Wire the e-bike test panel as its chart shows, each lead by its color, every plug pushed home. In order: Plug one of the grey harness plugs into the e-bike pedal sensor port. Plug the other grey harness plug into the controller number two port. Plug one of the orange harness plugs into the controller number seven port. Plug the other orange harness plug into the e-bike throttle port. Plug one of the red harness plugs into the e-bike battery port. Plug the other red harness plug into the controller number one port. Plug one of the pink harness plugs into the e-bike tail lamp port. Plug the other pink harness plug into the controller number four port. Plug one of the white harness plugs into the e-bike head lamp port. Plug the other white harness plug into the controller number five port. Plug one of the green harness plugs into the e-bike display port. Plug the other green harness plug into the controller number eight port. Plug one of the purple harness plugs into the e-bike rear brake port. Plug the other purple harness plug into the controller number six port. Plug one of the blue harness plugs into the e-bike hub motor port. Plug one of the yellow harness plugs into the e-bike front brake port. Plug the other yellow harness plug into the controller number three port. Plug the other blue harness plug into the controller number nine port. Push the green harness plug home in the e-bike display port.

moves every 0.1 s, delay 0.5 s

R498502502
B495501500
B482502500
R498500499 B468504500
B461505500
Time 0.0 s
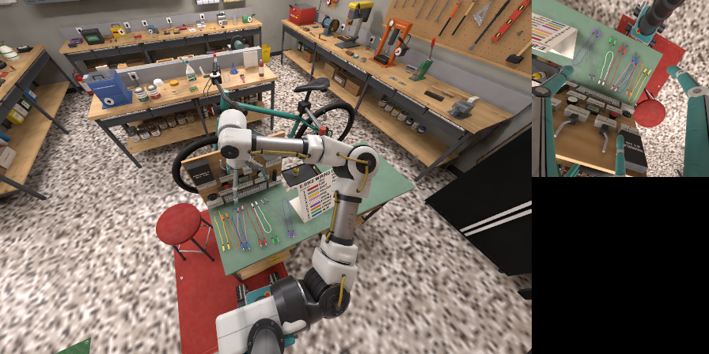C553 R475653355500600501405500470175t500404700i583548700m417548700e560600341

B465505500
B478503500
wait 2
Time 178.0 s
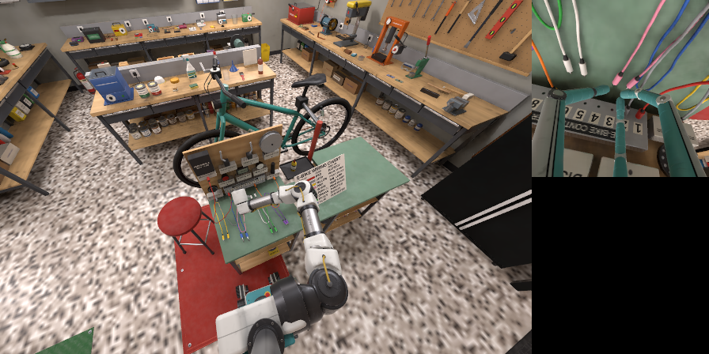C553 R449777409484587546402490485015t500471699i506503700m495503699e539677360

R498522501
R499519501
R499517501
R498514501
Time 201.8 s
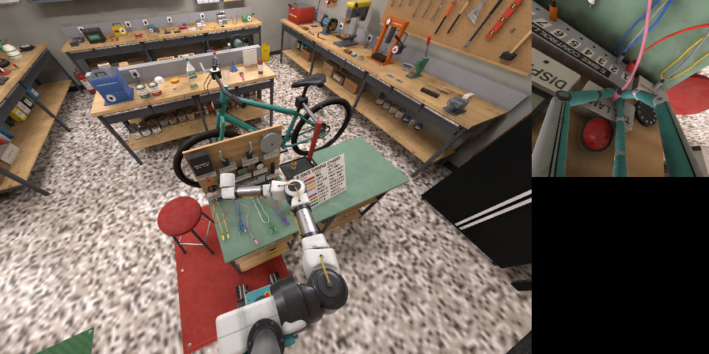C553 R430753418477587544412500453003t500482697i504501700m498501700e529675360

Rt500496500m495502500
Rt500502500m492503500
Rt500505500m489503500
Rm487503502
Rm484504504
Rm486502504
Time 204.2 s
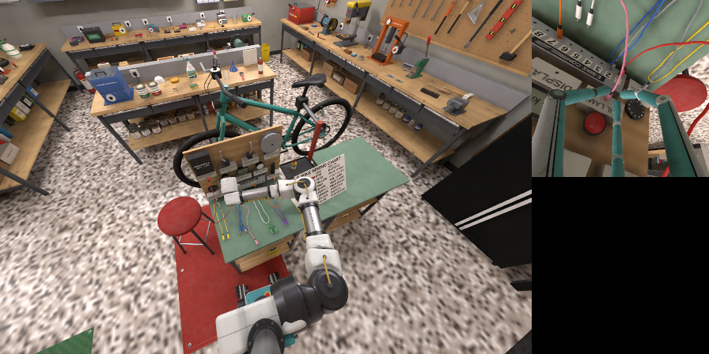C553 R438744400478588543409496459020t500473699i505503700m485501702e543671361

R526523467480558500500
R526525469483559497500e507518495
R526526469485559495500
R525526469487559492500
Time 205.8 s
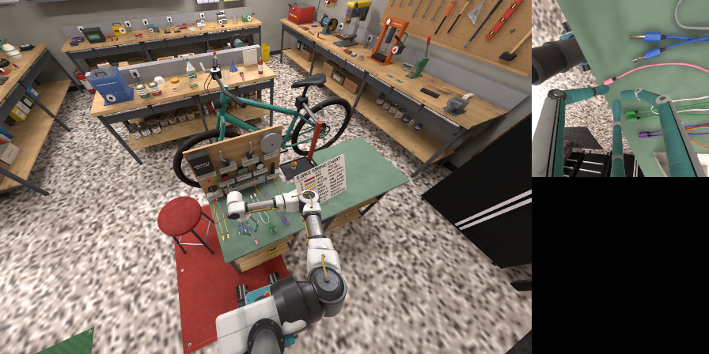C553 R478771345529593477555504584021t500471699i505503700m485501702e546692356

R498502501
hold
hold
R498508501500501500500
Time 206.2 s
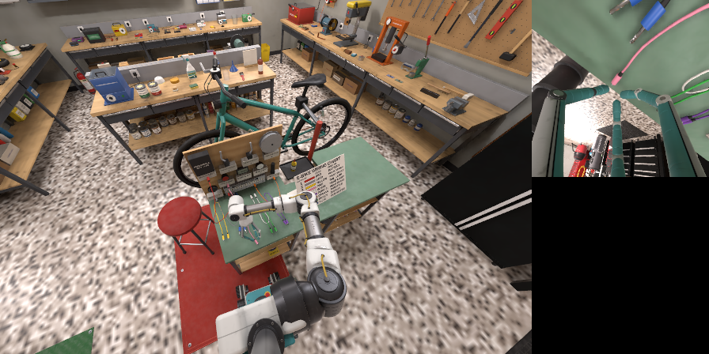C553 R483777339535588468578491562021t500471699i505503700m485501702e544693356

R498514501
R498520500500502500500
R497523501
R497522501
R498519501
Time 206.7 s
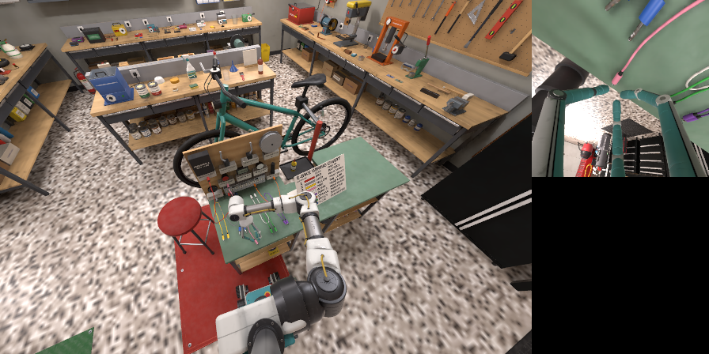C553 R483777339535588468579490561021t500471699i505503700m485501702e544693355

R499516501
R499514501
R498510501
hold
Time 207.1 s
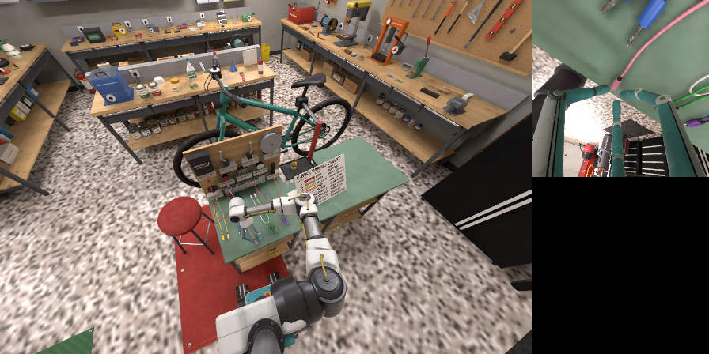C553 R483783339535588467580490559021t500471699i505503700m485501702e543696354

hold
Rt500499501
R499503502501501499500t500498502
Rt500497502
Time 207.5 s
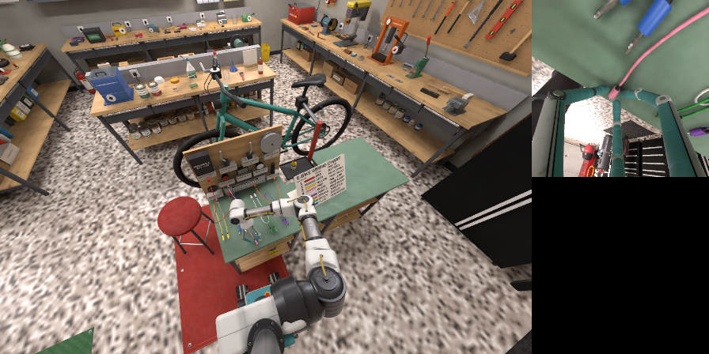C553 R483788338535588467580490559021t500471699i505503700m485501702e542698353

Rt500496502
R499504502500500499500t500495501
Rt500495500
Rt500494499
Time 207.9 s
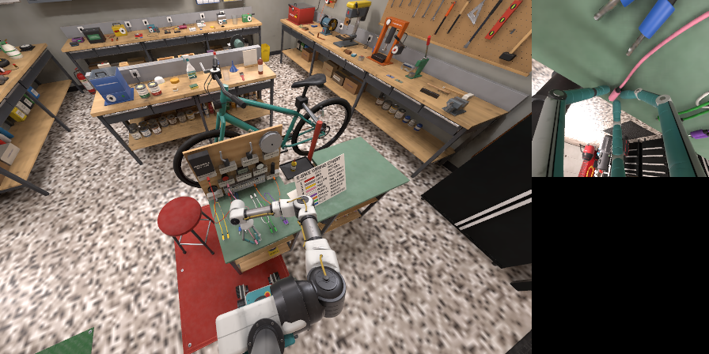C553 R483788339534588467580491559020t500472699i505503700m485501702e542698353

Rt500495499
Rt500504500i497498500m513500497
Rt500503501
R499504501t500503501
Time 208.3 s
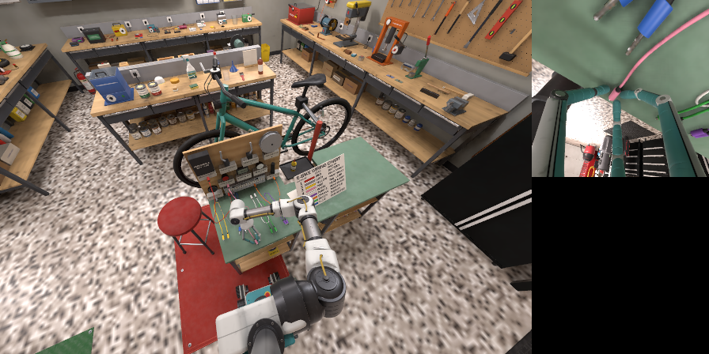C553 R483788339535588467580491559021t500471700i505503700m485501702e542698353

R499505502t500504500
R500506502t500505500
R500507502
R500507502t500504500
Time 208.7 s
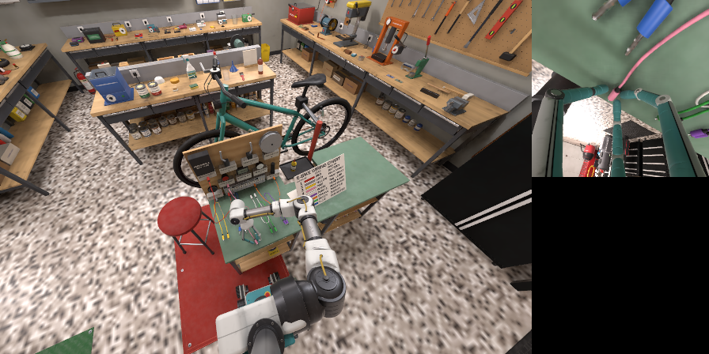C553 R483788339535588467580491559014t500471699i504502700m492501701e542699353

Rt500504500
hold
Rt500504500
hold
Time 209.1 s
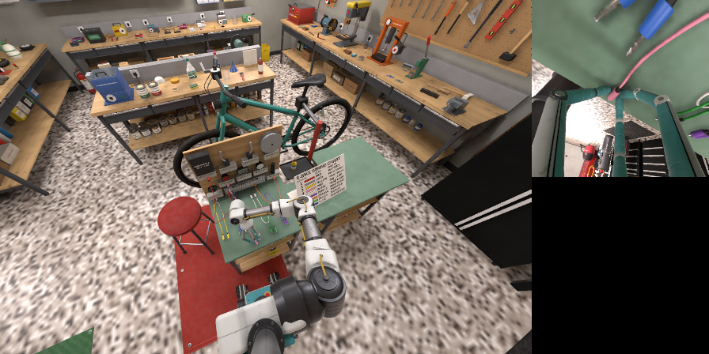C553 R482788339534588467580491559011t500475699i505502700m494501700e542699354

Rt500499500
Rt500505499i490495496m511496496
Rt500513496i482490491m520491491
Rt500519494i475486486m527487486
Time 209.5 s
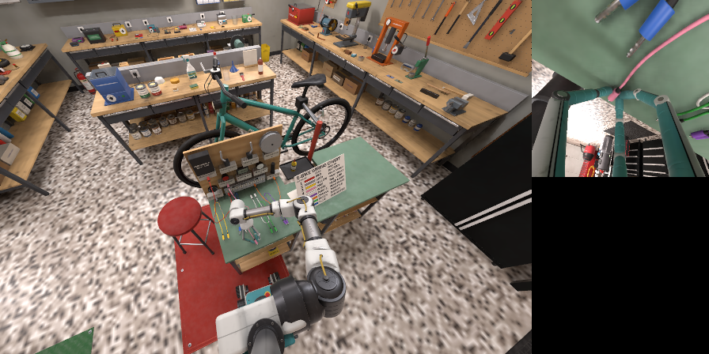C553 R482788339534588467580491559009t500477699i504502700m494501700e542699354

hold
Rm526488487
Ri476487488
hold
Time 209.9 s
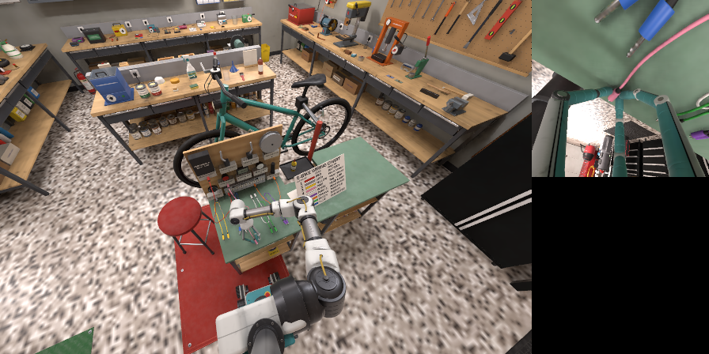C553 R482788339534588467580491559007t500479698i503501700m495500700e542699354

R501504502
R501502502
R500501502
hold
R499500501
R498498501t500510498i483491492m519492492
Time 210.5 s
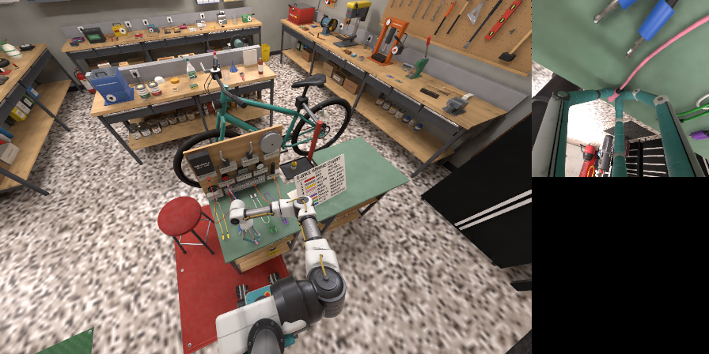C553 R483789339535588467580491559005t500481697i503501699m495500699e542699354

R498491501
R498483502
R499474504500496502500m519492491
R500466507499490506500e521476509
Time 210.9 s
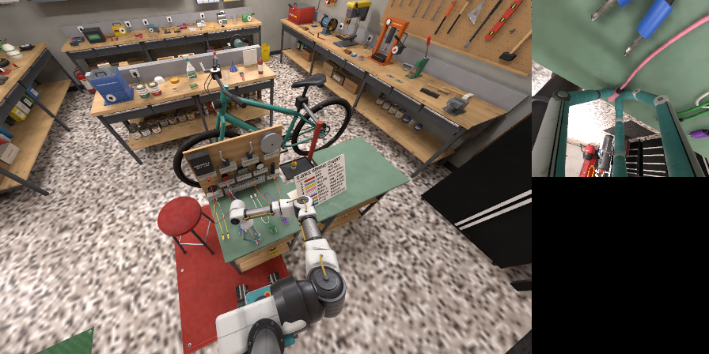C553 R483788339535588467580490559005t500481697i503501699m495500700e542699353

R501455514498478512500
R501445520497465518500
R503438524498455522500
R503436527499450523500
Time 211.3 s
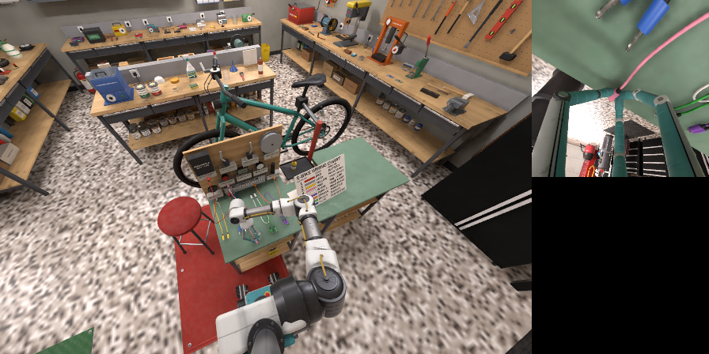C553 R483783339535588468580490560005t500480698i503501699m495500700e543696354

R503440530501447521500t500512496i480489490m521490490
R502448535502446519500t500514496i478488489m523489489
R502461542504445517500t500516495i476487487m526488487
R501475548506444515500t500514496i478488489m523489488e536477494
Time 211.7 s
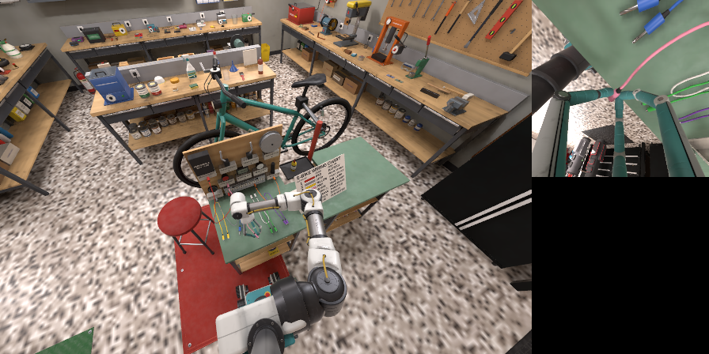C553 R483763346526594479548506587005t500480698i503501699m495500700e552686357

R500491557509444512500t500512497i480489491m521491490
R499505562511444510500t500510498i483491492m519492492
R496516565513444508500t500510497m519492491
R494524564515444506500t500511497i481490491m520491491
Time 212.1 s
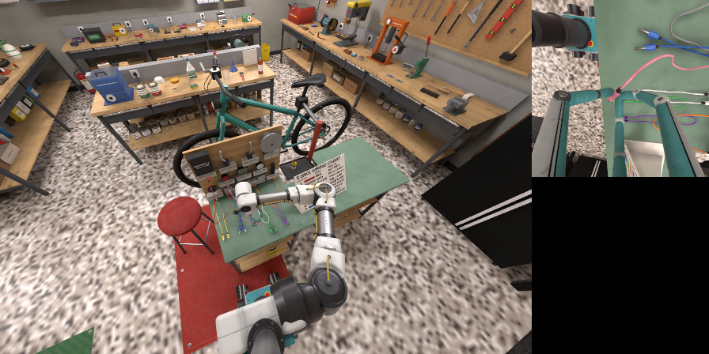C553 R484747357513599492493509599005t500481698i503501699m495500700e563675358

R491531561518445504500t500513496i479488489m522490489e521505491
R487537556520446502500t500515495i477487487m524488487
R483544549521447500500t500516495i476486487m526488487
R479548543522449498500
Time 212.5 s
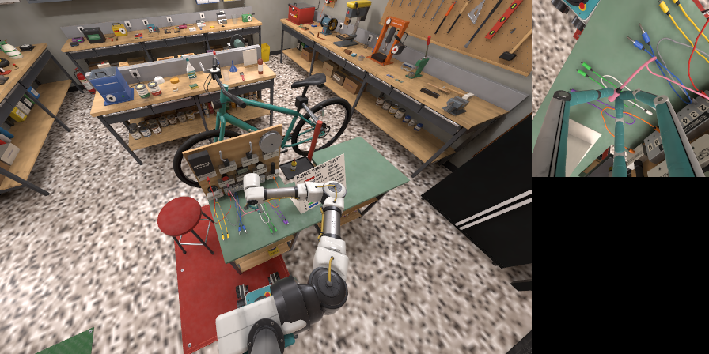C553 R482746378499600508433493574005t500480698i503501699m495500700e570673356

R477551538523452496500
R476552535523455495500
R479550530518464496500e498516496
R483546526512474497500e497513497
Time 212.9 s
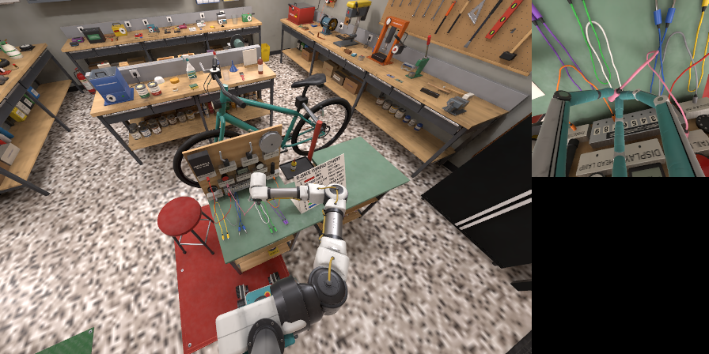C553 R478756398485596524403481517005t500481698i503501699m496500699e572677355

R489537518506485499500e499510497
R493528511e503509496
R496520506e508506495
R497516503501499500500t500510497i483491491m518492491e509505496
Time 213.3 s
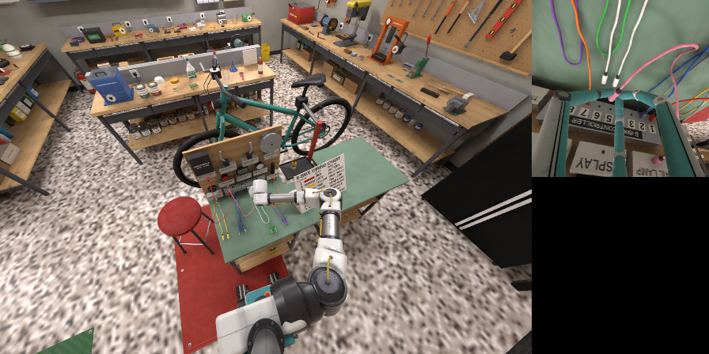C553 R469774412473589537410490458005t500481698i503501699m496500699e568684354

R498511502
hold
Ri483490492
hold
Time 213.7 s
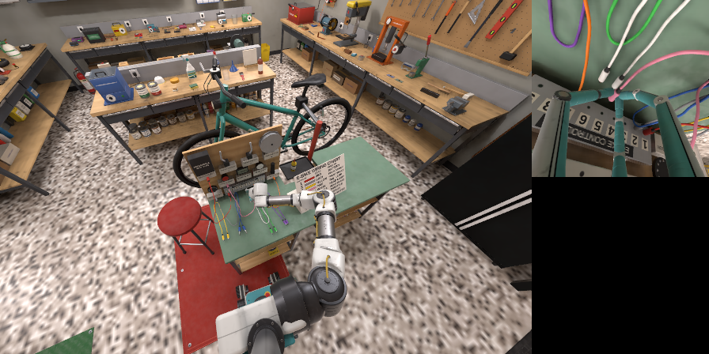C553 R467782416470588537414492450005t500481698i503501699m496500699e563688354

hold
hold
R499503502
R500503502
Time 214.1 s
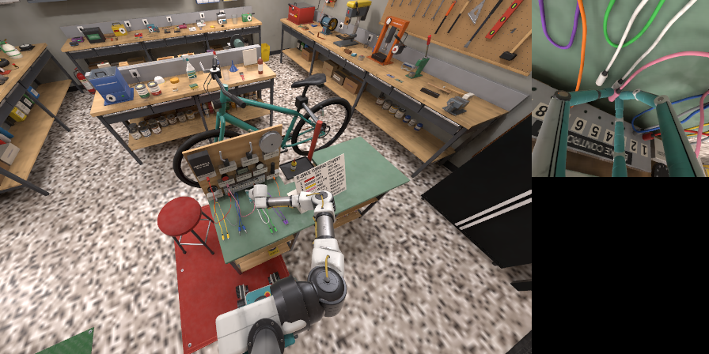C553 R467784416469587538414492449005t500481698i503501699m495500699e563689354

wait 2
R500502502t500507498i486493494m515494494
R501503503t500504499i489494495m512496495
Rt500503499i491495496m510497496
R500504502t500502500i492496497m508498497
R499505501t500502500i493497497
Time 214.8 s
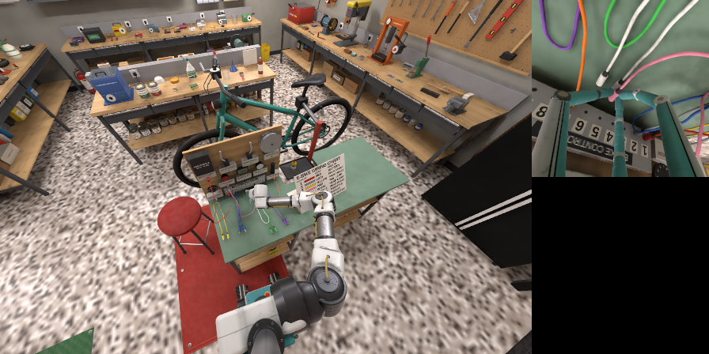C553 R467784416469587538414492449005t500481698i503501699m495500699e563689354

R499505501t500502500i494497498m507499498
R499506502
R499506502
hold
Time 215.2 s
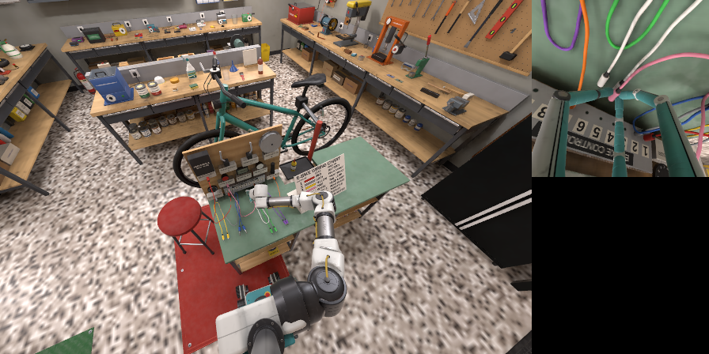C553 R468784416469587538414492449007t500479698i504501699m495500700e563689354

hold
hold
Ri494497498
hold
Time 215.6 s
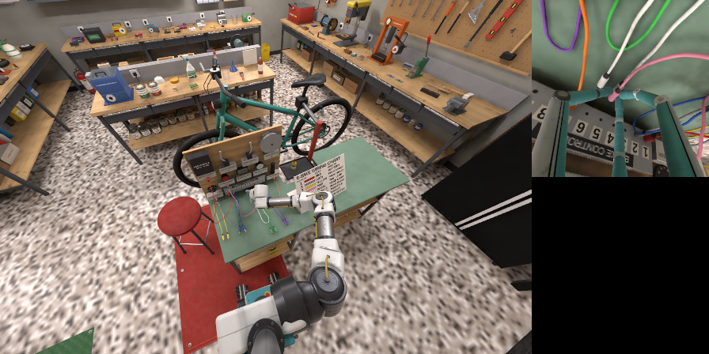C553 R468785417469587538414492449007t500479699i504501700m495501700e563689354

Rt500502500
R498502501t500506498i488494495m512495495
R498498501t500513496i480490491m520491491
R494494501500501499500t500518494i475487487m526487487
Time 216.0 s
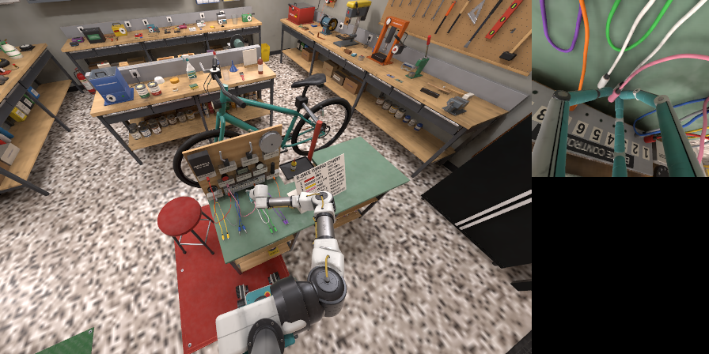C553 R468785417469587538414492449008t500478699i504501700m495501700e563689354

R488490501500502498500t500511497i482490491m519491491
R478488502501504497500
R468488504501505496500
R463491507501506495500
R465497511501506495500
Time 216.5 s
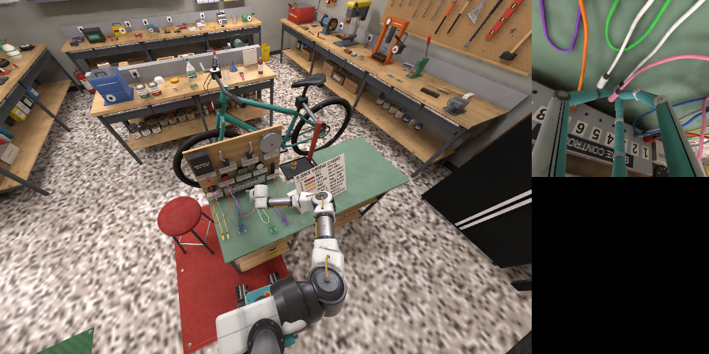C553 R468784416470587538414492449005t500480698i503501700m496500700e563689354

R473502512501504496500
R482505513
R491505511
hold
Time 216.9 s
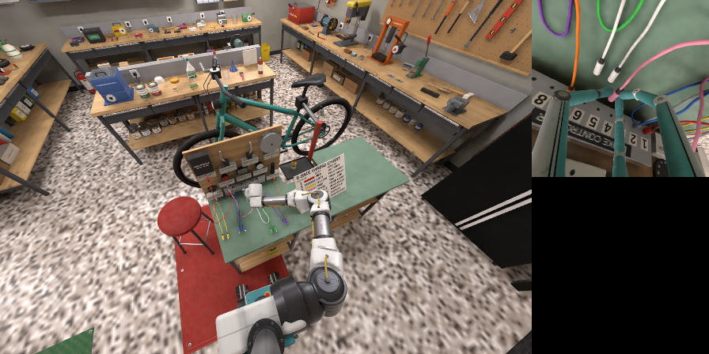C553 R459780417475588540411496454006t500480698i503501700m496500700e554688356

R498503504
hold
hold
hold
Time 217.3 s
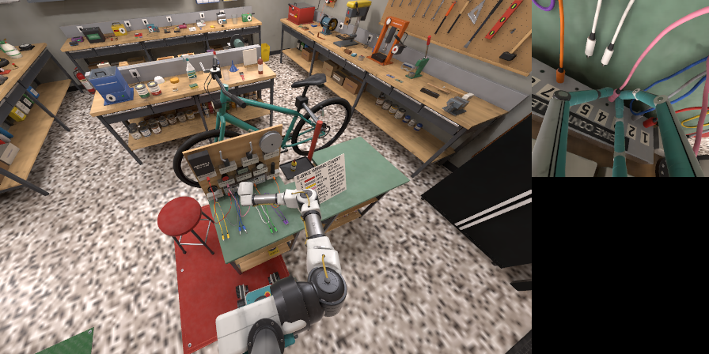C553 R453780421479588542410499457006t500480698i504501700m496500700e545689357

R497504504503499500500t500513496i479489490m521490490
R496505506505498501500t500514496i478488489m523489489
R496505507i477488488
R496503508t500515495m523489488
R495502508
R495502508
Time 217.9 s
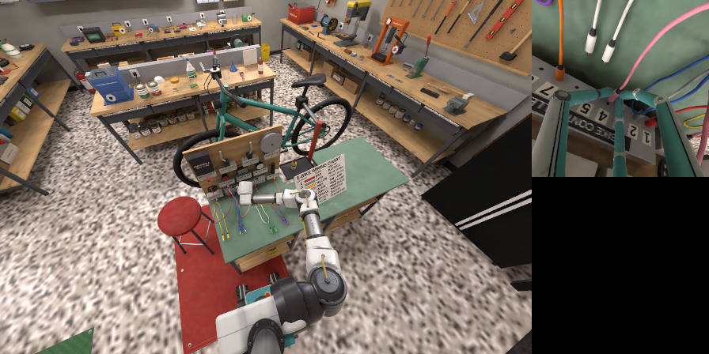C553 R453780422479588542410499457006t500480698i503501700m496500700e544690357

R495501509t500514496
R495501509t500517495i474486486m526487487
R496501508t500519494i471484484m528485485e510492502
Rt500521493i468483482m531484483
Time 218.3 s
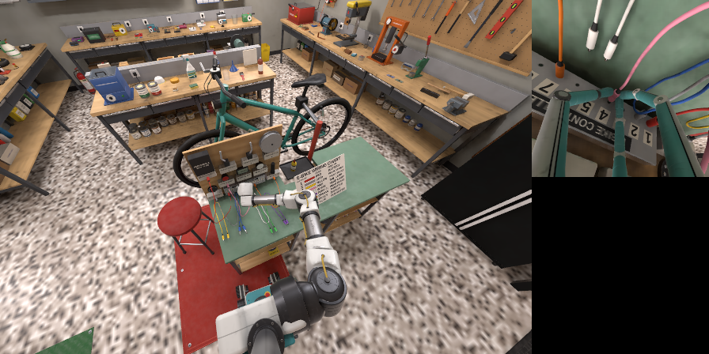C553 R452781424478586546410500456005t500481698i504501700m496501699e544691356

R497502505
R497502504
hold
hold
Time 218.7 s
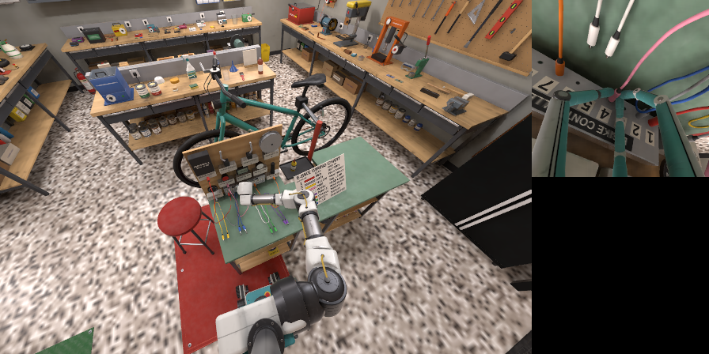C553 R451781425478586545410500456005t500481698i504501700m497500699e542691357

R497501504t500524491i465481479m533482480
Rt500526490i463480477m535481478
R496501506i462480477m536481478
R495501508
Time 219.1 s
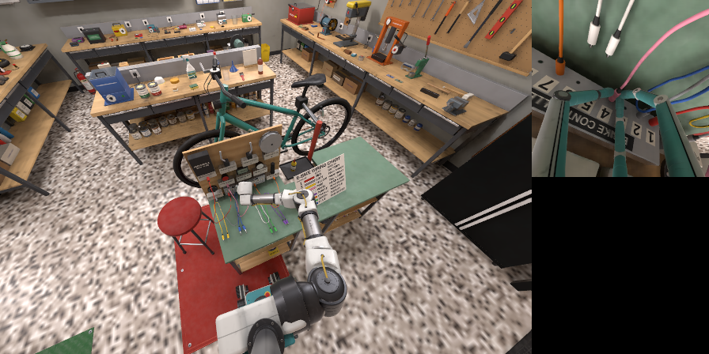C553 R451781425478586546410500456004t500481698i504501700m497500699e542690357

R494500509
R494500511
R493500513
R493501514
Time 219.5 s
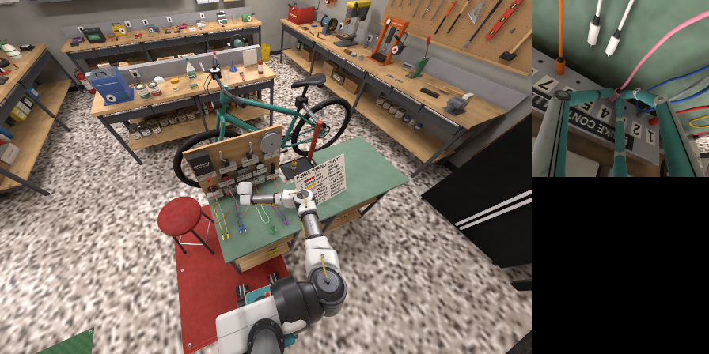C553 R451781425478586546410500456004t500482697i504501700m497501699e542690357

hold
hold
Rm534480478
hold
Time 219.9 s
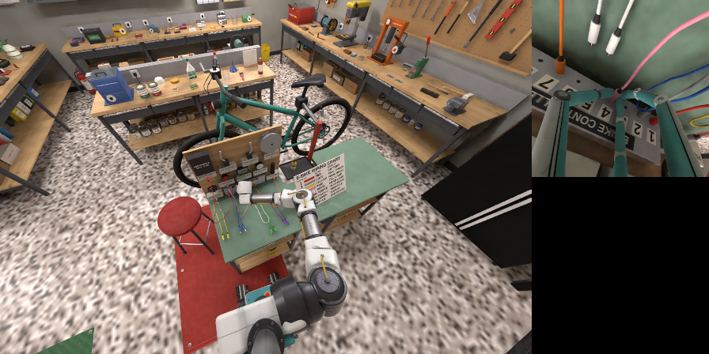C553 R450780427478586545410500456004t500482697i504501700m498501699e540690357

R495501506
R496502503
Ri460480476
hold
hold
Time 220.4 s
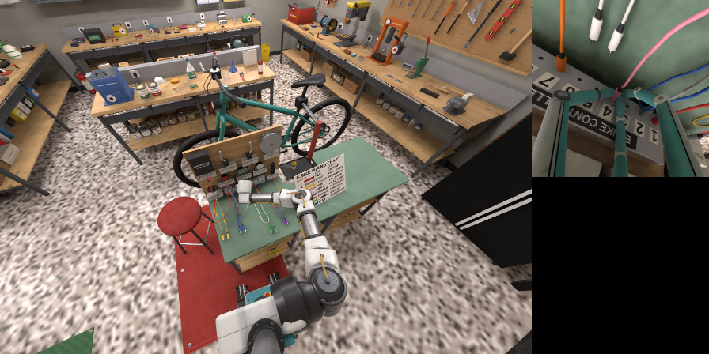C553 R450780428478587545410500456004t500482697i506501700m499501698e539690357

Rt500494500i492498496m503498498
Rt500490500i500503499m495503501
R497502504t500489500m496503501
R498502503500499500500t500494501m494505502
R498502503t500503500m490506502
